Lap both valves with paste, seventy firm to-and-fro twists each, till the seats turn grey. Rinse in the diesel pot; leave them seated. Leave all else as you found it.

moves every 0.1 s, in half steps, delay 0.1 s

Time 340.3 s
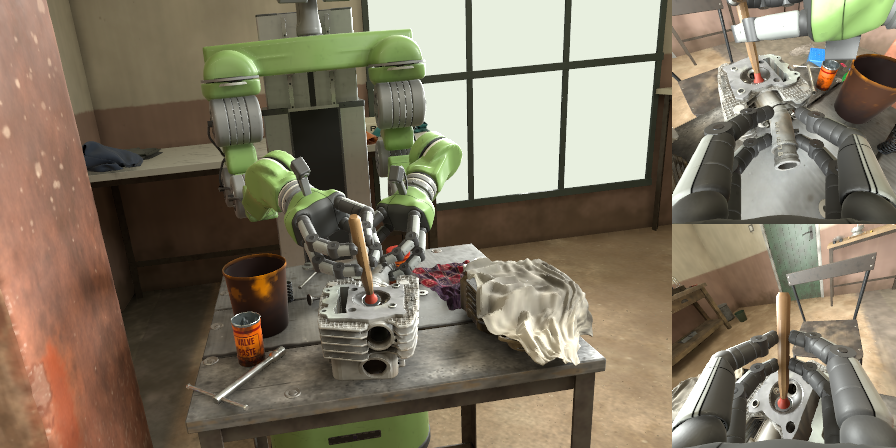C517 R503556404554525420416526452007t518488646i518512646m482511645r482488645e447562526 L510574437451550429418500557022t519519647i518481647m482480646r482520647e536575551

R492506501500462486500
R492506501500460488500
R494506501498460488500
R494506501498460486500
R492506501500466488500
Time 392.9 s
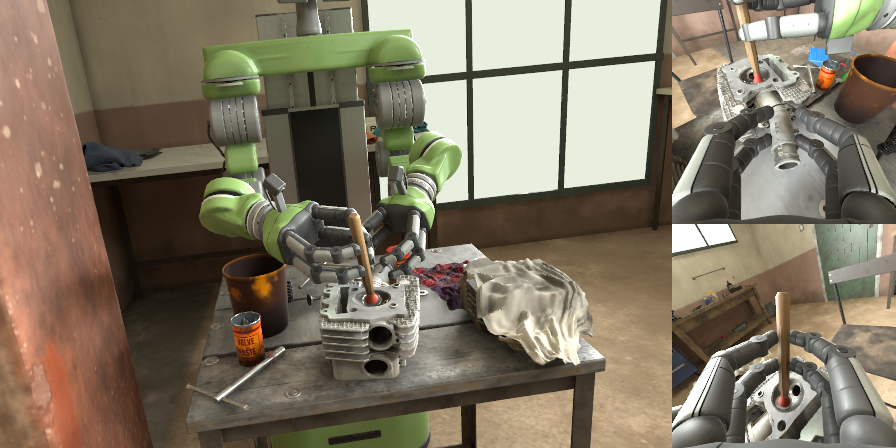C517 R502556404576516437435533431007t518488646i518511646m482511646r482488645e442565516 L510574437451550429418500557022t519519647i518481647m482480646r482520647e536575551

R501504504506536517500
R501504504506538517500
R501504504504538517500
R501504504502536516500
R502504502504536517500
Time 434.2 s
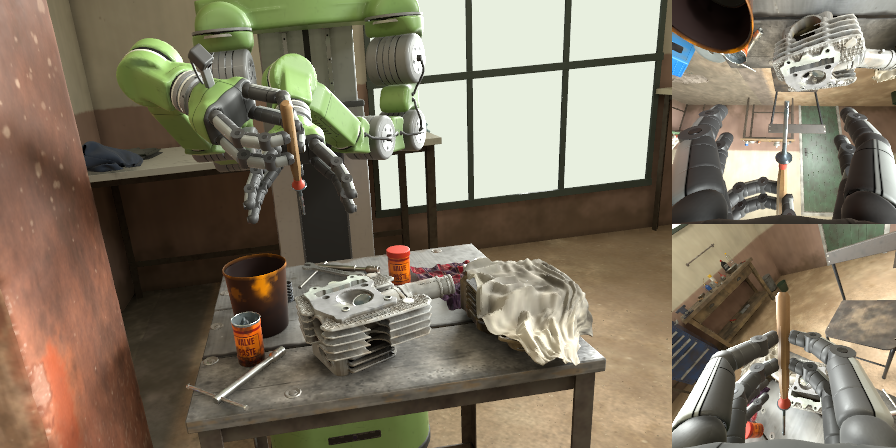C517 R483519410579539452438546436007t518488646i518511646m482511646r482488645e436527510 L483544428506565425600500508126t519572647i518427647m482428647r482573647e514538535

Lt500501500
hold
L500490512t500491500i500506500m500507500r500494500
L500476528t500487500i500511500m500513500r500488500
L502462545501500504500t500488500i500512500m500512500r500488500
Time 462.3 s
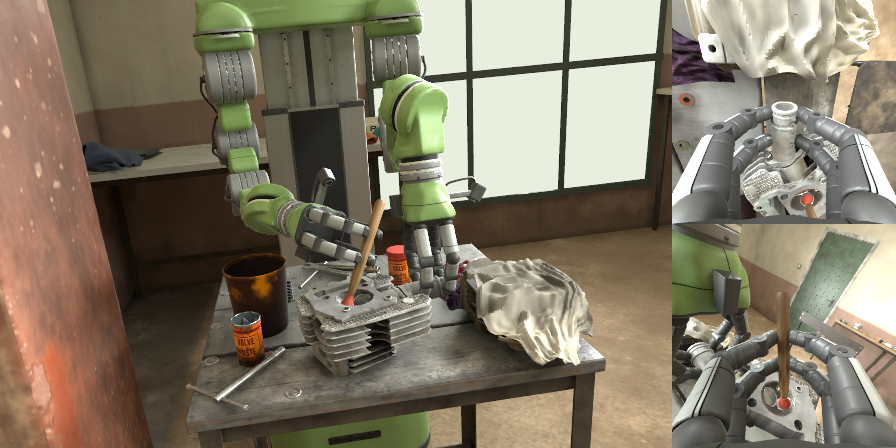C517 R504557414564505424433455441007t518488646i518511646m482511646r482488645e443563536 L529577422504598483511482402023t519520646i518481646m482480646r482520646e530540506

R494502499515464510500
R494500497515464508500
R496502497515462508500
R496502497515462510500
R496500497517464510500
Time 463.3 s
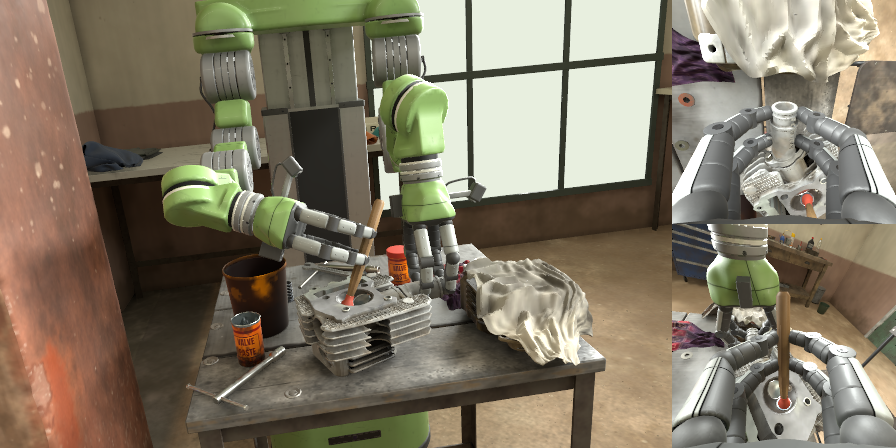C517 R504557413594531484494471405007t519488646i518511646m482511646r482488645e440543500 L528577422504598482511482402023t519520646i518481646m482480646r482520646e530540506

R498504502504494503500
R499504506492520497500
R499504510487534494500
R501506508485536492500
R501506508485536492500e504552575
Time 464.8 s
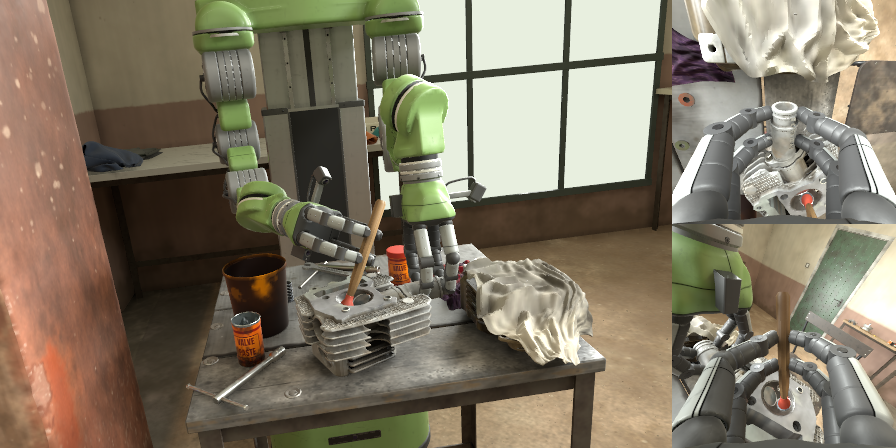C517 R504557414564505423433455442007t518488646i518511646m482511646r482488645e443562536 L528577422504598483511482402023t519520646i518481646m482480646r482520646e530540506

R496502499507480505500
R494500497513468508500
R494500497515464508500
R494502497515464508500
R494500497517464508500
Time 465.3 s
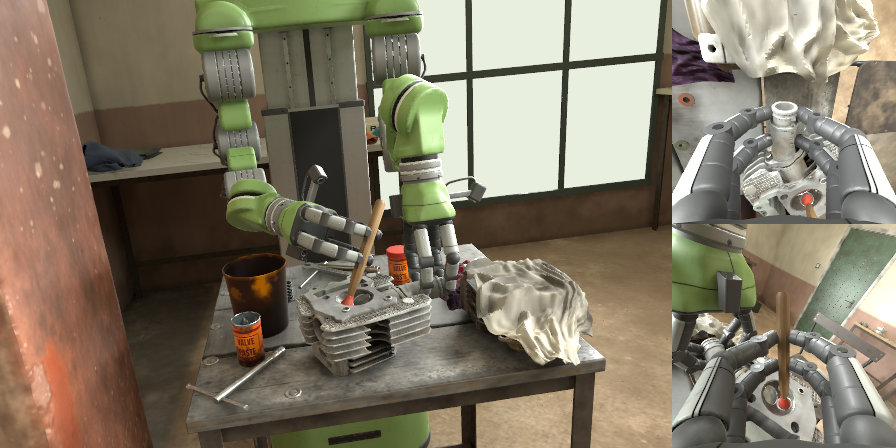C517 R504557414574511433443456430007t518488646i518511646m482511646r482488645e442561531 L529577422504598483511482402023t519520646i518481646m482480646r482520646e530540506

R496500497517464510500
R496502497515462510500
R496502497515462508500
R496502497515464508500
R497502495515464510500
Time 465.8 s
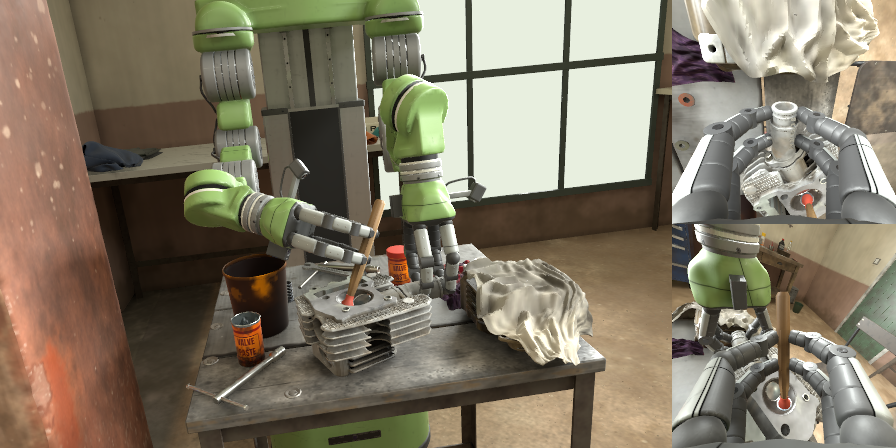C517 R504557414589523460470463412007t518488646i518511646m482511646r482488645e440552513 L529577422504598482511482402023t519520646i518481646m482480646r482520646e530540506

R497502495515464510500
R497502495517462510500
R498502498515468510500
R498504502504494503500
R499504506492520497500
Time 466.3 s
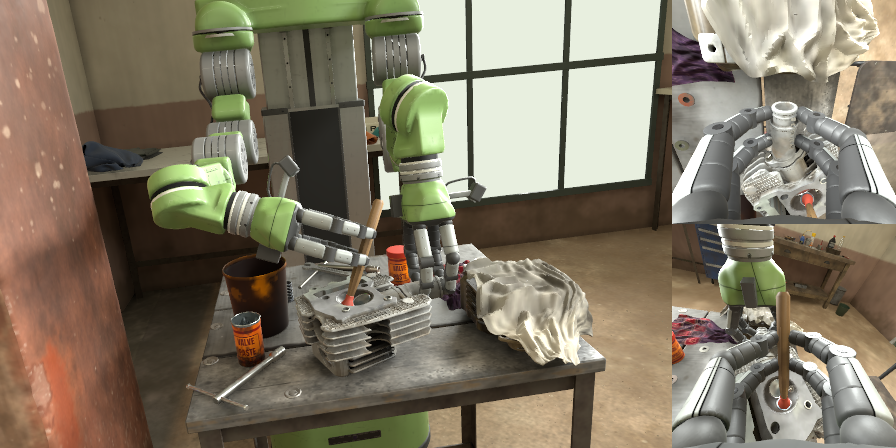C517 R504557413594534498506476403007t519488646i518511646m482511646r482488645e440535492 L528577422504598482511482402023t519520646i518481646m482480646r482520646e530540506

R499504510487534494500
R501506508485536492500
R501506508485536492500
R501506506485536492500
R501506506485538492500
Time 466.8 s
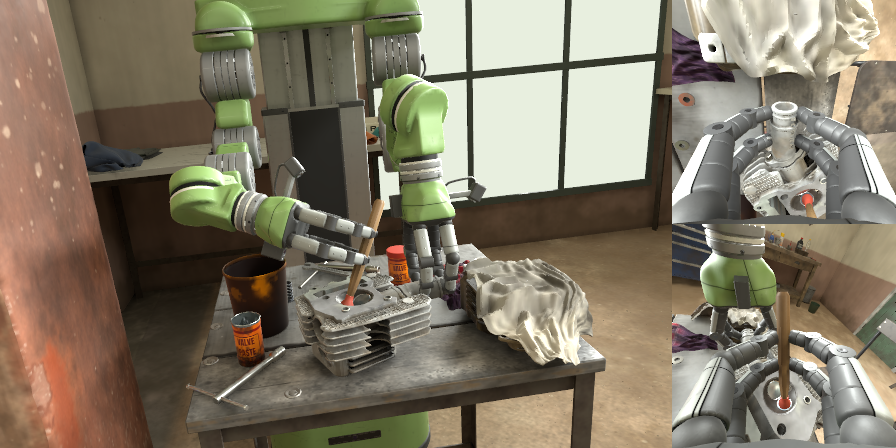C517 R504557414591527470480466408007t518488646i518511646m482511646r482488645e440549509 L528577422504598483511482402023t519520646i518481646m482480646r482520646e530540506

R501506506485538492500
R501506506485536490500
R501506506485536490500
R501506504485538492500i501464476m501466478r501535479
R503506505485538492500
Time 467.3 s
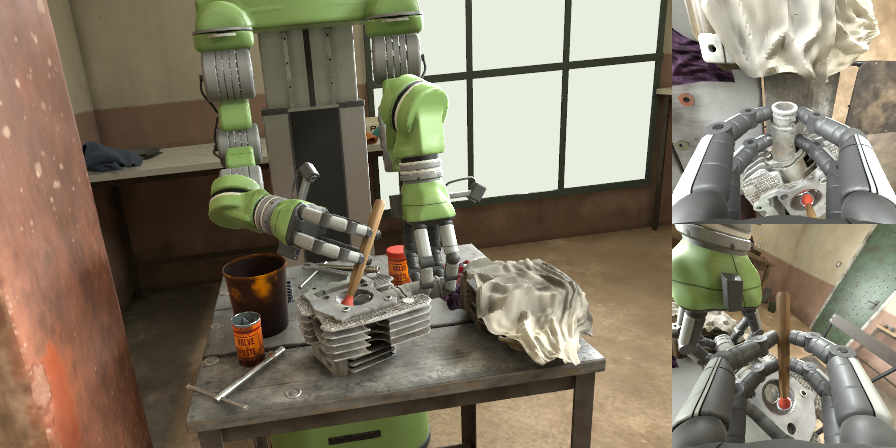C517 R504557414578514439449458425007t518488646i518511646m482511646r482488645e442559528 L528577422504598483511482402023t519520646i518481646m482480646r482520646e530540506

R503506505485538492500
R501506504485536492500
R499504504491522495500
R499504504496508497500
hold
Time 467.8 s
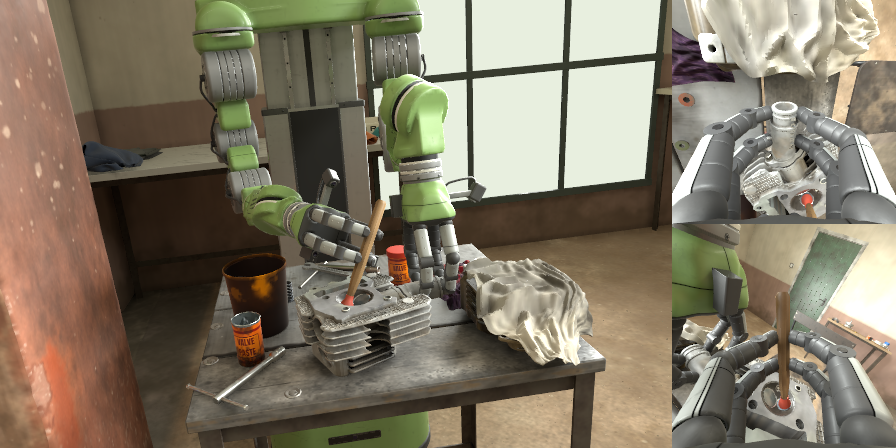C517 R504557414557501418427454449007t518488646i518511646m482511646r482488645e443562538 L528577422504598483511482402023t519520646i518481646m482480646r482520646e530540506

hold
R496502499506486503500
R496502499513470508500
R494502497515464508500
R494500497515464508500
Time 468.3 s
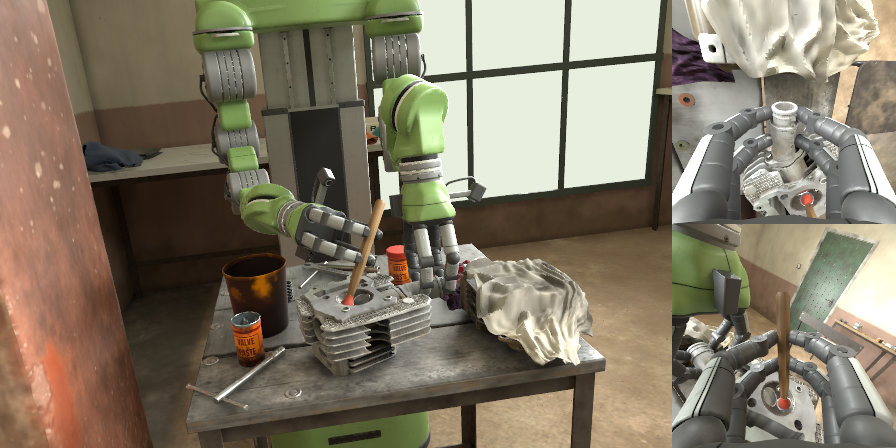C517 R504557414564505424433455441007t518488646i518511646m482511646r482488645e443562536 L529577422504598483511482402023t519520646i518481646m482480646r482520646e530540506

R494502497515464508500
R494502497515464510500
R496502497515462510500
R496502497517462508500
R494502497517464508500
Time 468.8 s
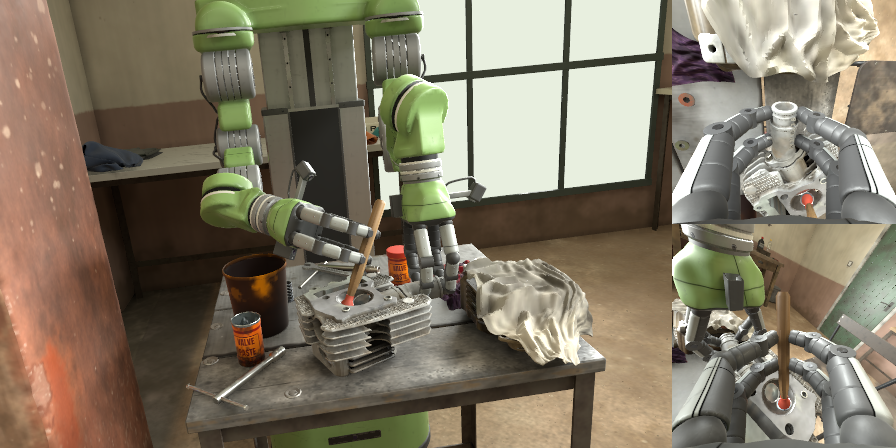C517 R504557414583518447457459419007t519488646i518511646m482511645r482488645e441556521 L529577422504598482511482402023t519520646i518481646m482480646r482520646e530540506

R496502497515464510500
R497502495515462510500
R497502495517462510500
R497502495517464510500
R498502498513470508500
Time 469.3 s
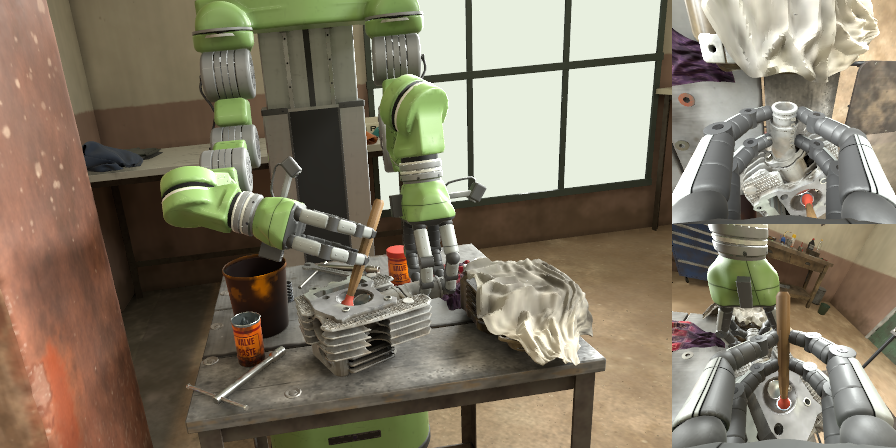C517 R504557413594531485494471404007t519488646i518511646m482511645r482488645e440542500 L528577422504598482511482402023t519520646i518481646m482480646r482520646e530540506

R498504502502494502500
R499504506492520497500
R499506510487534494500
R501506508485536492500
R501506508485536492500e504548577 Le500502498
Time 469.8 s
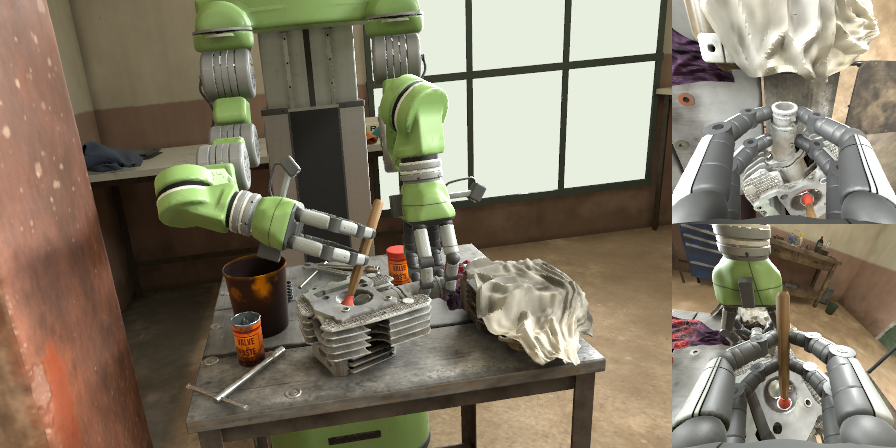C517 R504557413594531483493471405007t519488646i518511646m482511645r482488645e440543501 L528577422504598483511482402023t519520646i518481646m482480646r482520646e530540506

R501506506485536492500
R501506506485538492500
R501506506487538492500
R501506506487536490500
R501506506485536490500
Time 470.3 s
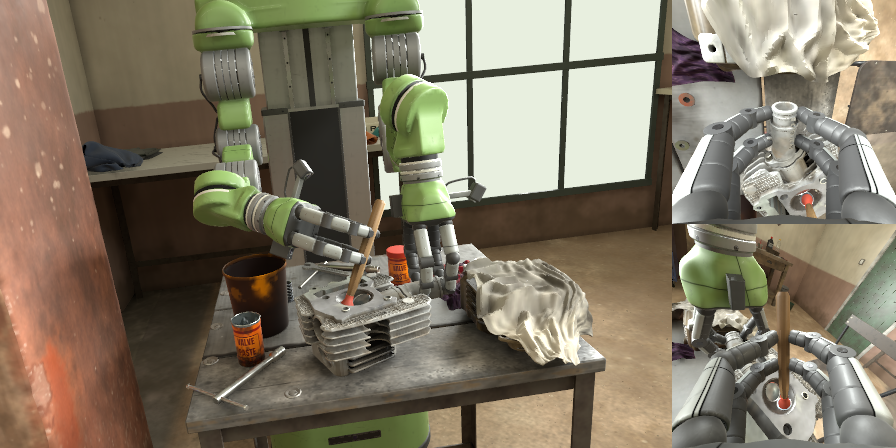C517 R504557414584520450460460417007t519488646i518511646m482511645r482488645e441555521 L528577422504598483511482402023t519520646i518481646m482480646r482520646e530540506

R501506506485538492500
R503506505485538492500
R503506505485538492500
R501506504487532492500
R499504504496508497500
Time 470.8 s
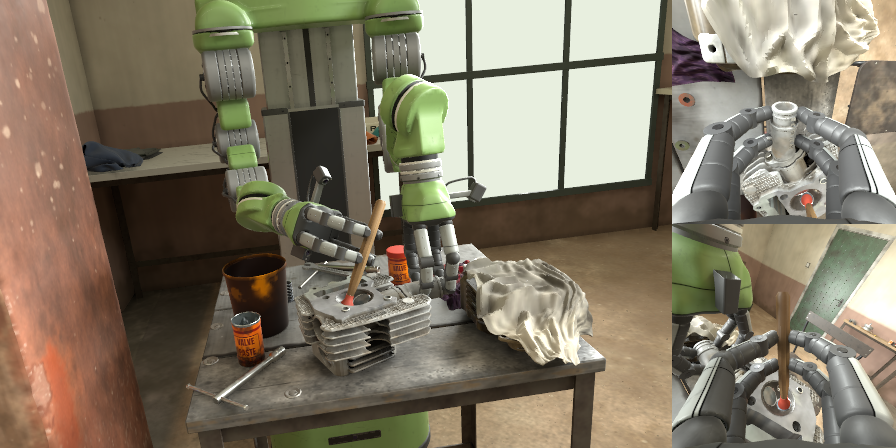C517 R504557414564505423433455441007t519488646i518511646m482511645r482488645e443561536 L529577422504598483511482402023t519520646i518481646m482480646r482520646e530540506

R496504499508480503500
R494502497513468508500
R494502497515464508500 Li500514495m500516494r500484494
R494502497515464508500
R494502497515464510500
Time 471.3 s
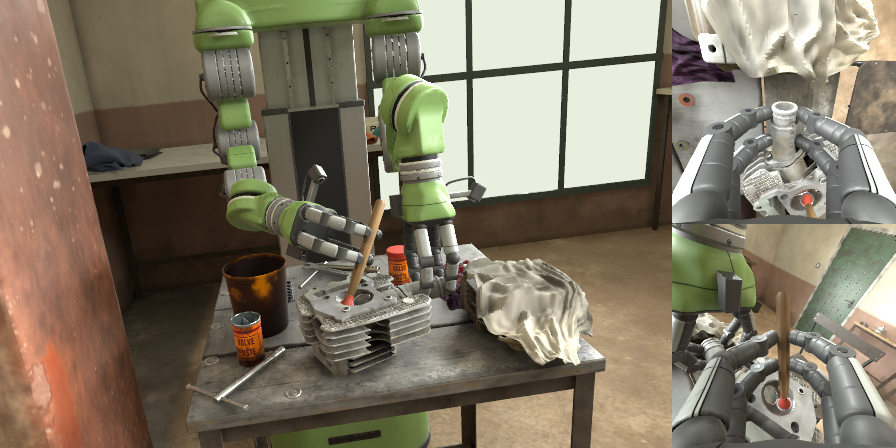C517 R504557414574511433443457430007t518488646i518511646m482511645r482488645e442560531 L529577422504598483511482402023t519520646i518481646m482480646r482520646e530540506

R496502497515462510500
R496502497517462508500
R494502497517464508500
R496502497515464510500
R497502495515464510500
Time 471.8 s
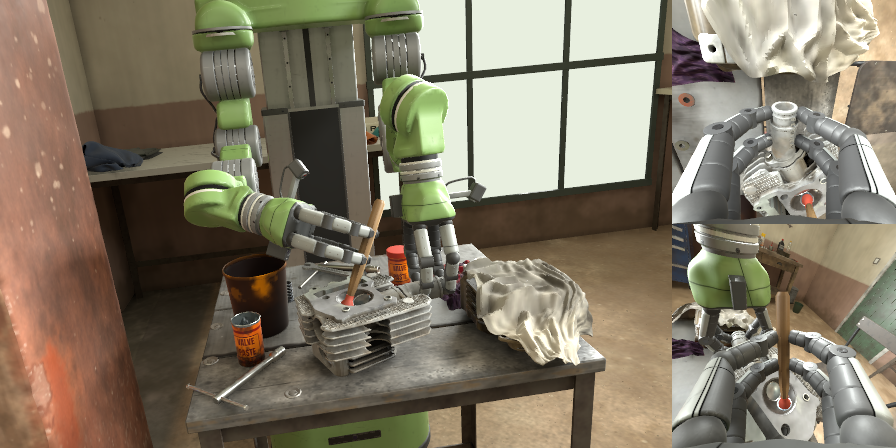C517 R504557414590524464473464410007t519488646i518511646m482511645r482488645e440551513 L529577422504598483511482402023t519520646i518481646m482480646r482520646e530540506

R497502495515464510500
R497502495517462510500
R498502498515468508500
R498504502504494503500
R499504506490520497500
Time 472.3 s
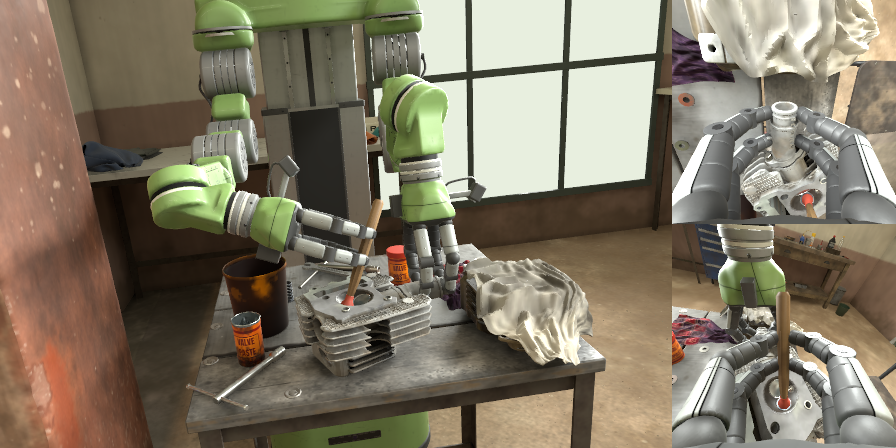C517 R504557413594534498506476403007t519488646i518511646m482511645r482488645e440534492 L528577422504598482511482402023t519520646i518481646m482480646r482520646e530540506

R499506510487532494500
R501506510485536492500
R501506508485538492500
R501506506487538492500
R501506506485536492500
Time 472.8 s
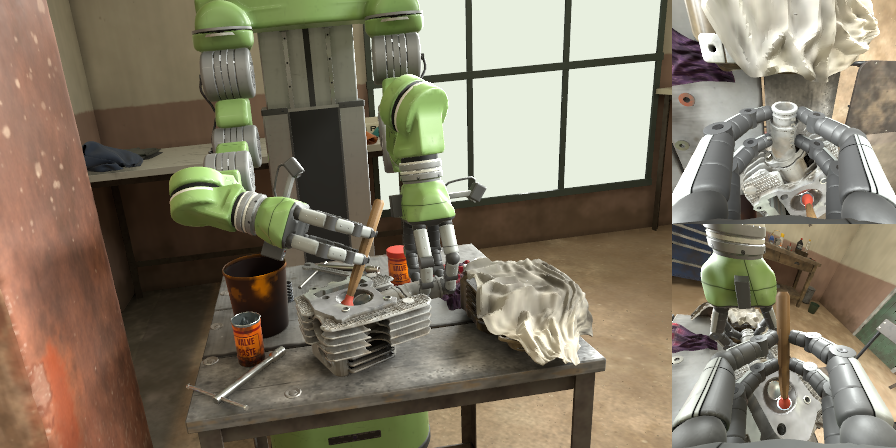C517 R504557414591527469479466408007t519488646i518511646m482511645r482488645e440548510 L528577422504598483511482402023t519520646i518481646m482480646r482520646e530540506

R501506506485536492500
R501506506485536492500
R503506506485538492500
R501506504485538490500
R501506504485538490500
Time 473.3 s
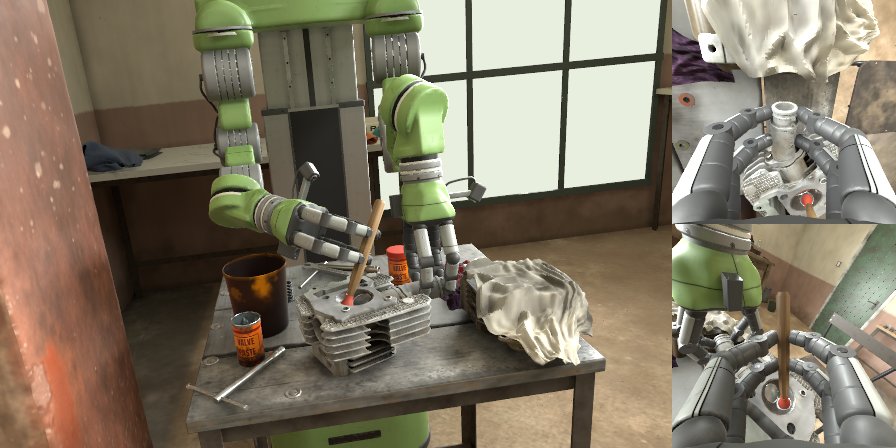C517 R504557414577514438448457426007t519488646i518511646m482511645r482488645e442558528 L528577422504598483511482402023t519520646i518481646m482480646r482520646e530540506

R503506505485538492500i501464476m501466479r501535478
R503506505485534492500
R501506504491522495500
R499504504
hold
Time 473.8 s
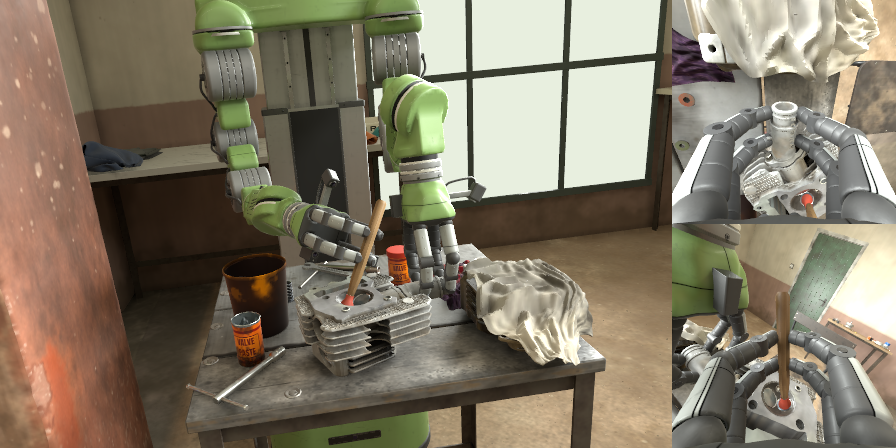C517 R504557414557501418427454449007t519488646i518511646m482511645r482488645e443562538 L529577422504598483511482402023t519520646i518481646m482480646r482520646e530540506

hold
R496502499506486503500
R494502499511470506500
R494502497515464508500
R494502497515464510500
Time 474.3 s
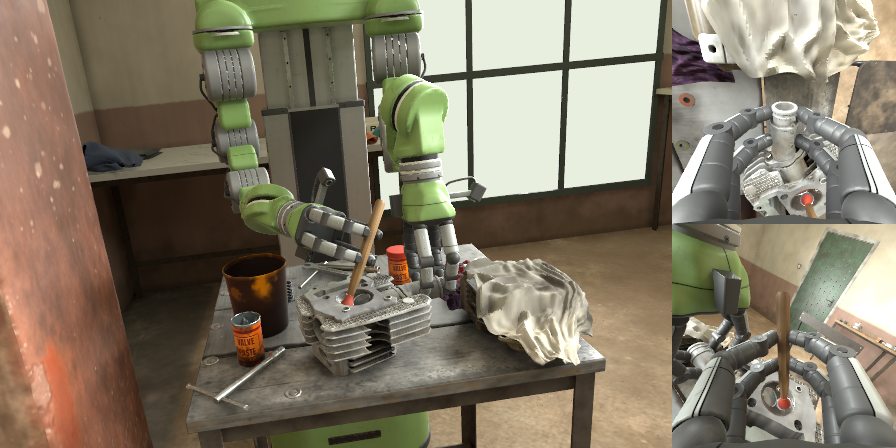C517 R504557414562503421431455444007t519488646i518511646m482511645r482488645e443562536 L529577422504598483511482402023t519520646i518481646m482480646r482520646e530540506

R494502497515464510500
R494502497517464508500
R496502497517464508500
R496502497515462510500
R496502497515462510500
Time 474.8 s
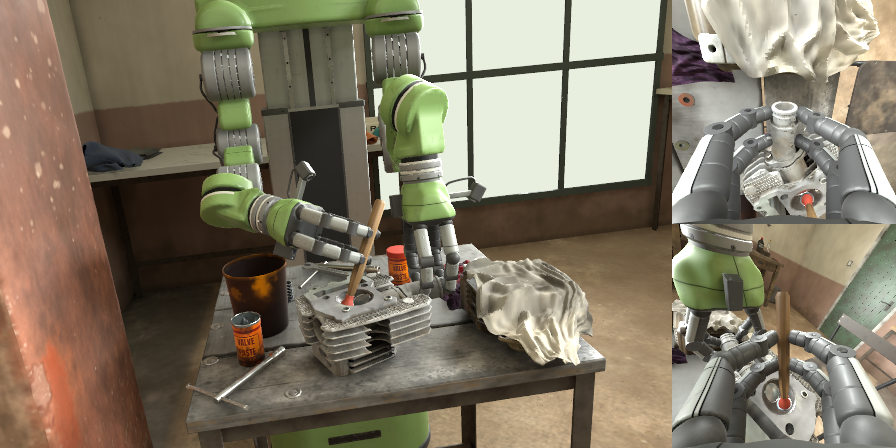C517 R504557414585519450460461417007t519488646i518511646m482511645r482488645e441555521 L529577422504598483511482402023t519520646i518481646m482480646r482520646e530540506

R497502495517464510500
R497502495517464510500
R496502497515464510500
R497502495515462510500
R496502497513468508500
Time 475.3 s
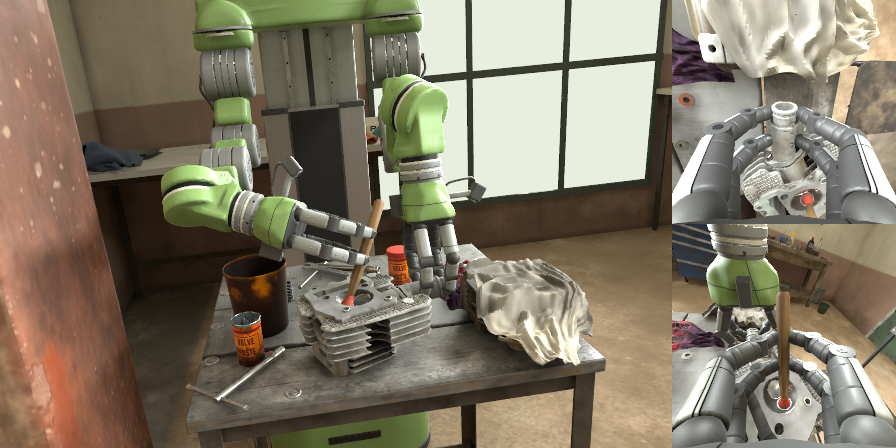C517 R504557413594531484494471405007t519488646i518511646m482511645r482488645e440542500 L529577422504598482511482402023t519520646i518481646m482480646r482520646e530540506

R498504502504494503500
R499506506492520497500i501464476m501466479r501535478
R499506510487534494500i501464476m501466479r501535478
R499506510485536492500i501464476m501466479r501535478
R501506508485536492500i501464476m501466478r501535478
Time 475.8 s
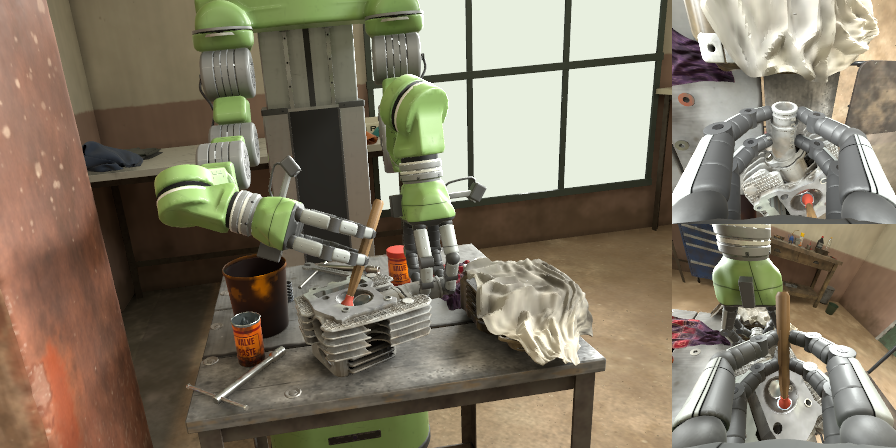C517 R504557413594532487497472404007t519488646i518511646m482511646r482488645e440542501 L528577422504598483511482402023t519520646i518481646m482480646r482520646e530540506

R501506506485536492500i501464476m501466478r501535478
R501506506485538492500i501464476m501466478r501535478
R501506506487538492500i501464476m501466479r501535478e506534574 Le500502498
R501506506485536492500i501464476m501466479r501535478
R503506506485536490500i501464476m501466478r501535478
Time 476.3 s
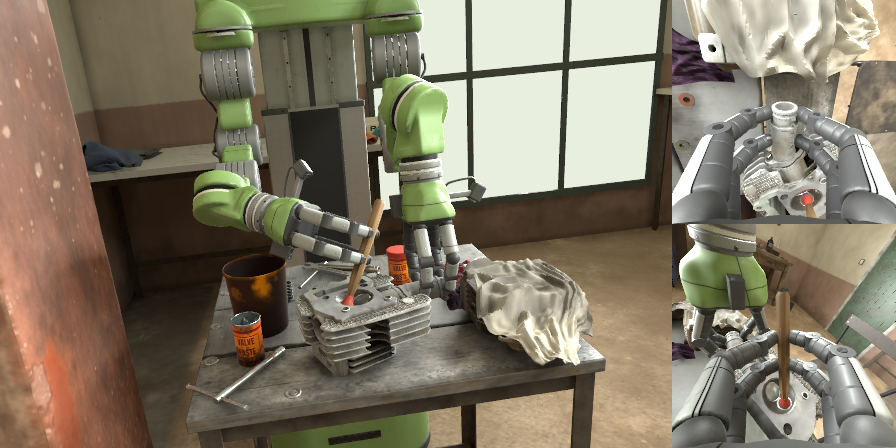C517 R504557414584520450460460417007t519488646i518511646m482511646r482488645e441555521 L528577422504598483511482402023t519520646i518481646m482480646r482520646e530540506

R501506504485538490500i501464476m501466478r501535478
R501506504485538492500i501464476m501466478r501535478
R503506505485538492500i501464476m501466479r501535478
R501506504487532492500i501464476m501466479r501535478
R500504502496508497500i501464476m501466479r501535478
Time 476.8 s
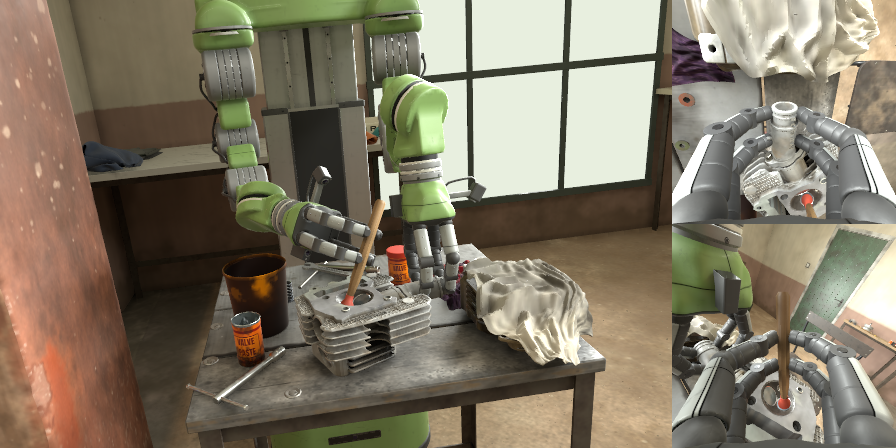C517 R504557414564505423433455441007t519488646i518511646m482511646r482488645e443561536 L528577422504598483511482402023t519520646i518481646m482480646r482520646e530540506

R496504499507480505500i501464476m501466479r501535478
R494502497513468508500t499526485i501464476m501466478r501535478
R494502497515464508500i501464476m501466479r501535478
R494502499515464508500i501464476m501466479r501535478
R494502497515464510500i501464476m501466479r501535478
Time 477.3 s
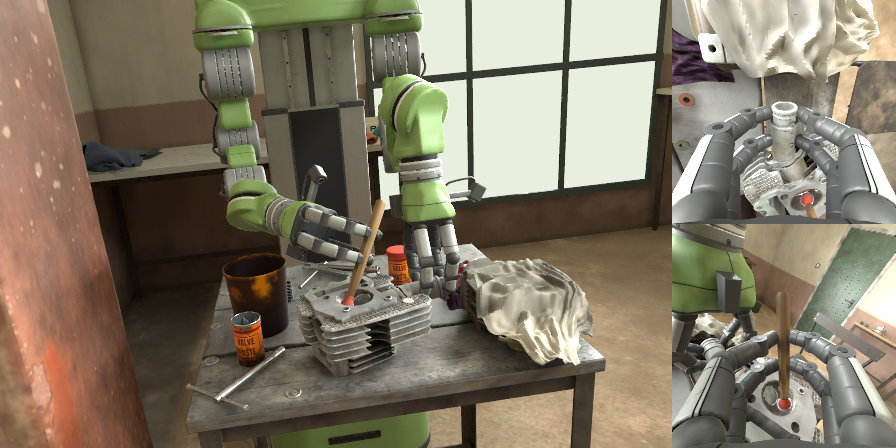C517 R504557414571509431440456433007t518488646i518511646m482511645r482488645e442559531 L529577422504598483511482402023t519520646i518481646m482480646r482520646e530540506

R496502497515464510500i501464476m501466478r501535478
R496502497517462510500i501464476m501466479r501535478
R494502497517462508500i501464476m501466478r501535478
R495502495515464508500i501464476m501466478r501535478
R497502495515464510500i501464476m501466478r501535478
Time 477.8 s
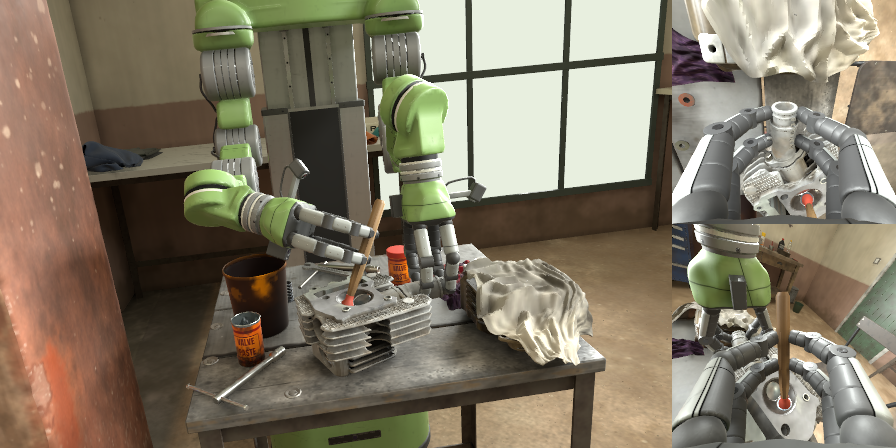C517 R504557414590524464473464410007t518488646i518511646m482511646r482488645e440550513 L529577422504598482511482402023t519520646i518481646m482480646r482520646e530541506

R497502495515464510500i501464476m501466479r501535478
R497502495515462510500
R498502498513468510500
R498504502503494505500e500496486
R499506506492520497500
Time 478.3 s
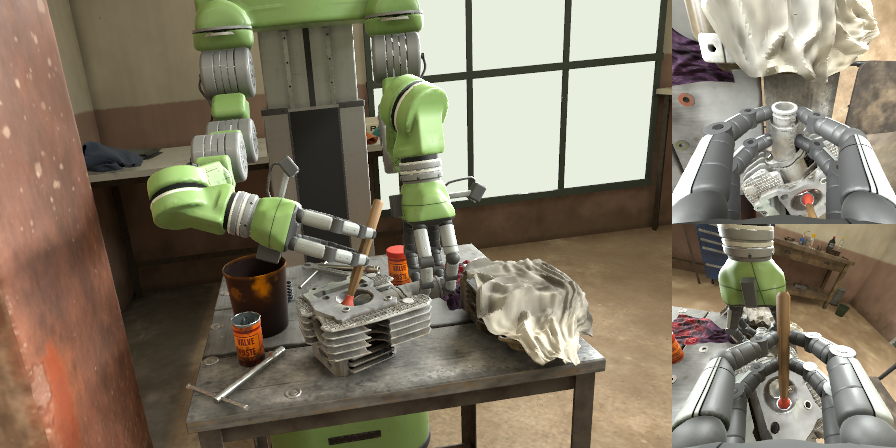C517 R504557413594534498506476403007t518488646i518511646m482511645r482488645e440534492 L528577422504598482511482402023t519520646i518481646m482480646r482520646e530541506

R499506510487534494500
R499506508485536492500
R501506508485536492500
R501506508485536492500
R501506506485536492500
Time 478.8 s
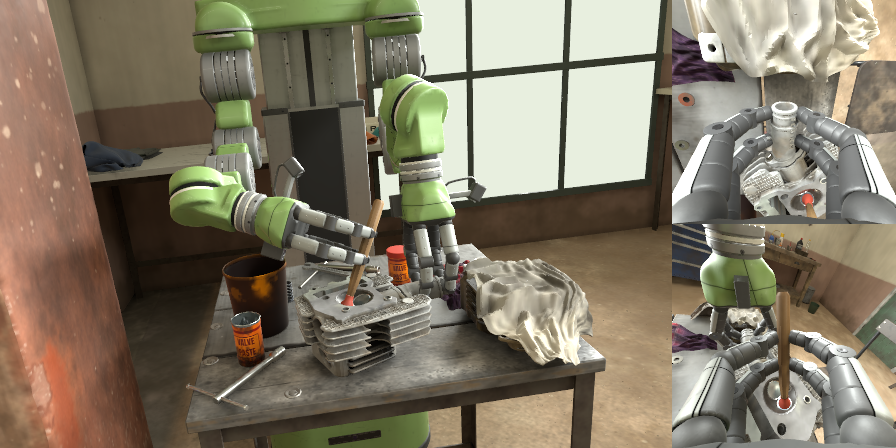C517 R504557414591527470480466408007t518488646i518511646m482511646r482488645e440549509 L528577422504598483511482402023t519520646i518481646m482480646r482520646e530541506

R501506506485538492500
R501506506485538492500
R501506506485538490500
R501506504485536490500
R501506504485536492500
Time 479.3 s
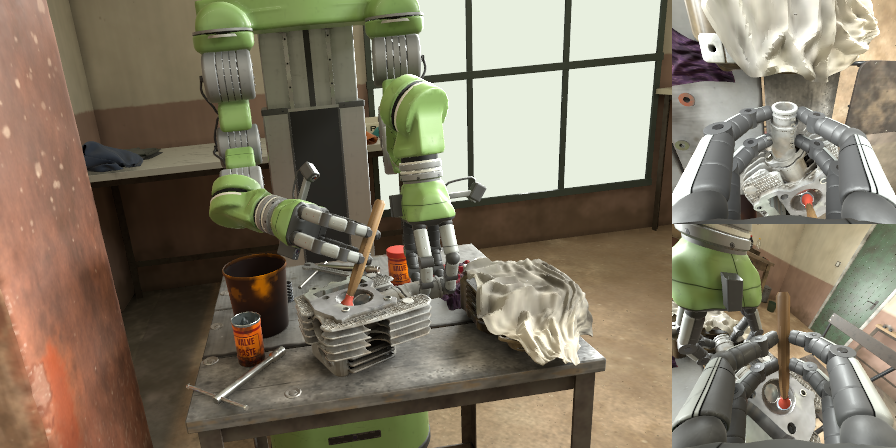C517 R504557414577514438448458426007t518488646i518511646m482511646r482488645e442559528 L528577422504598483511482402023t519520646i518481646m482480646r482520646e530541506

R503506505485538492500
R503506505487536492500
R501506504491522495500
hold
R498504502
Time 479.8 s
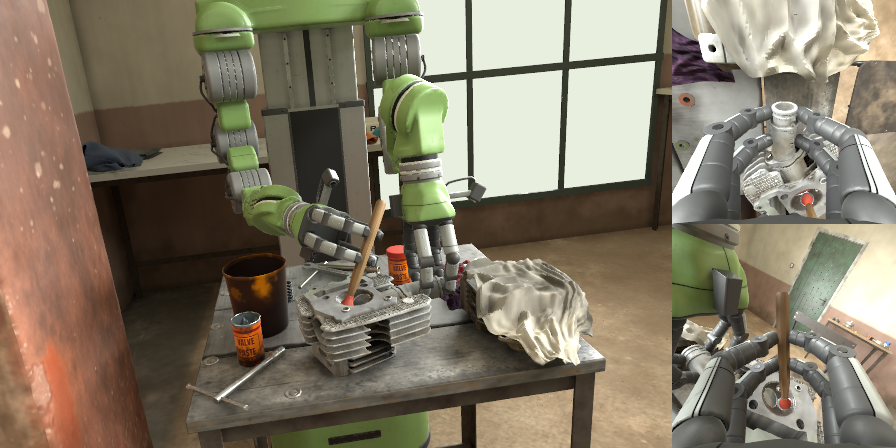C517 R504557414557501418427455449007t518488646i518511646m482511646r482488645e443563538 L528577422504598483511482402023t519520646i518481646m482480646r482520646e530541506

hold
hold
R496504499505486505500
R494502499513472508500
R494502497515466508500
R494502497515464508500
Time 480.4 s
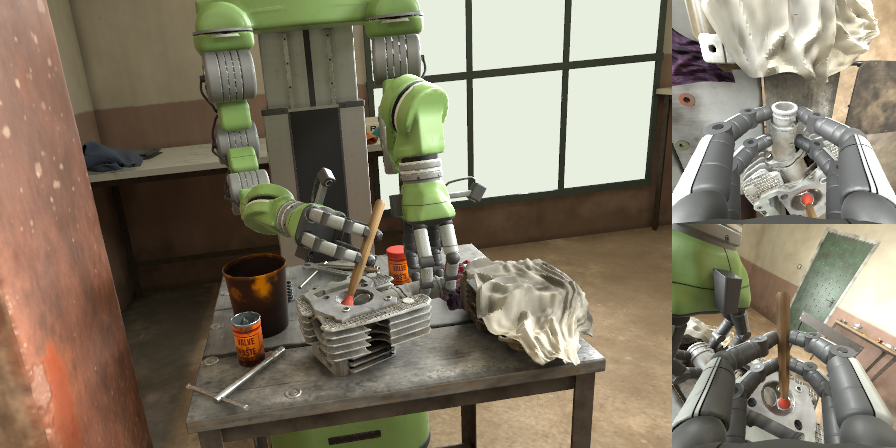C517 R504557414564505424433455441007t518488646i518511646m482511646r482488645e443563536 L528577422504598482511482402023t519520646i518481646m482480646r482520646e530541506

R494502497515462510500
R494502497515462510500
R494502497517464510500
R496502497517464510500
R496502497515464508500
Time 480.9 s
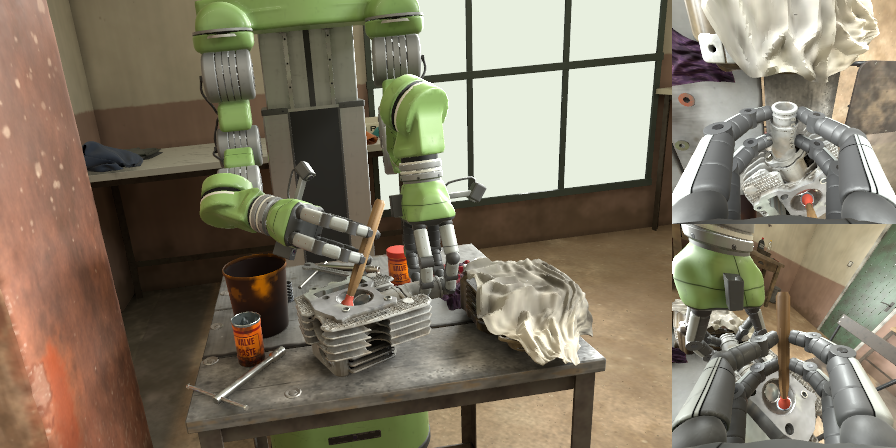C517 R504557414585519450461460417007t518488646i518511646m482511646r482488645e441556521 L529577422504598482511482402023t519520646i518481646m482480646r482520646e530541506

R495502495515464508500
R497502495515462510500
R497502495515462510500
R497502495515464510500
R498502498513468510500
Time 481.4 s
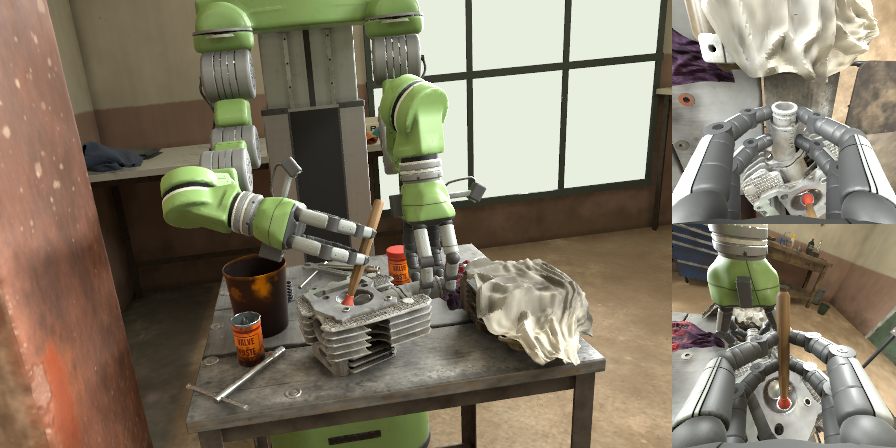C517 R504557413594530485494471405007t518488646i518511646m482511646r482488645e440543500 L528577422504598482511482402023t519520646i518481646m482480646r482520646e530541506

R498504502503494505500
R499506506492520497500
R499506510487534494500
R499506508485536492500
R501506508485536492500
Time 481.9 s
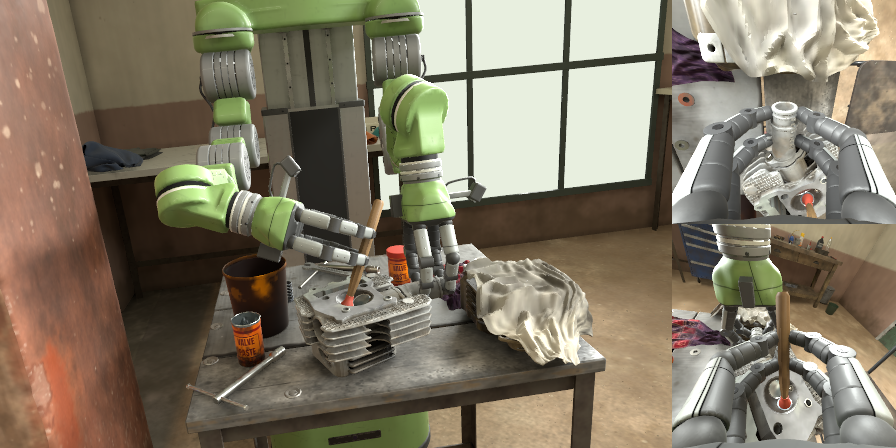C517 R504557413594531484493471405007t518488646i518511646m482511646r482488645e440543501 L528577422504598483511482402023t519520646i518481646m482480646r482520646e530541506

R501506508485536492500
R501506506485538492500
R501506506485538492500
R501506506485536492500
R501506506485536490500
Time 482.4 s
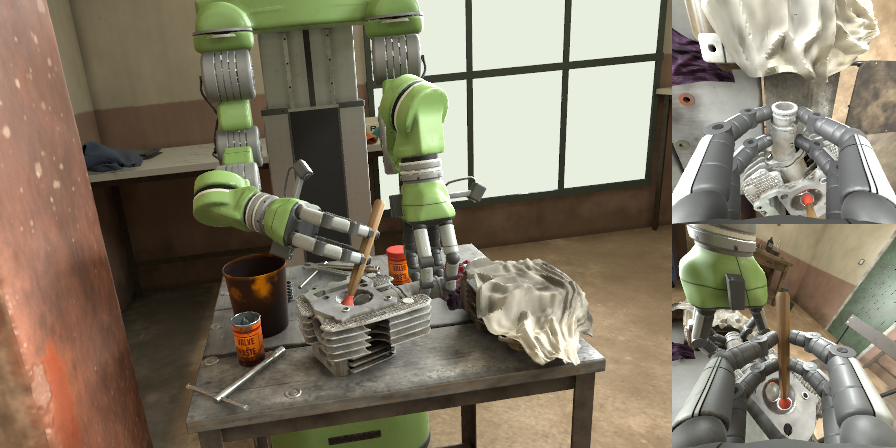C517 R504557414584520450460460417007t518488646i518511646m482511646r482488645e441556521 L528577422504598483511482402023t519520646i518481646m482480646r482520646e530541506

R501506504485538490500
R503506505485538492500
R503506505485538492500
R501506504487532492500
R498504502496508499500
